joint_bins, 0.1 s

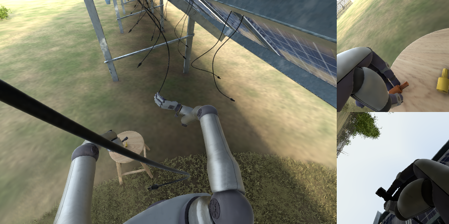R joints 24 78 70 -78 -90 -60, 736 -234 833, 94 26 21, -33 87 37, 10, tips 18 42 136, 24 69 138, 6 68 139, -13 62 134. L joints 1 93 48 90 -37 -73, 646 177 481, 0 0 -100, -80 -60 0, 12, tips 16 -33 137, 23 -61 138, 5 -60 138, -11 -28 70. Camera 44 -30 1444, 63 -26 -73, -38 -93 0

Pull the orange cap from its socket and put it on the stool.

128 128 128 128 128 128 0 128 128 128 128 128 128 128 128 128 128 128 128 128 130 126 128 128 127 0 128 128 128 128 128 128 128 128 128 128 128 128
